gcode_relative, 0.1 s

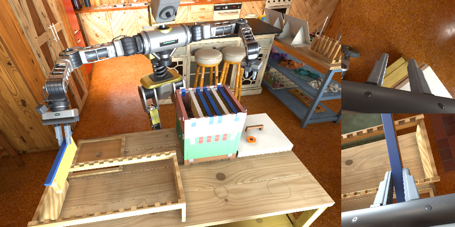R 465 -628 310, 51 -19 -84, -34 -94 1, 18. L 349 444 246, -12 33 -94, 94 35 1, 36. Base. Camera 1100 -482 821, -71 34 -62, 46 89 -4

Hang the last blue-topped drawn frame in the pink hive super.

T1 G91 G1 X-2.6 Y22.7 Z7.6 A0.0 B0.0 C0.0 S0.3
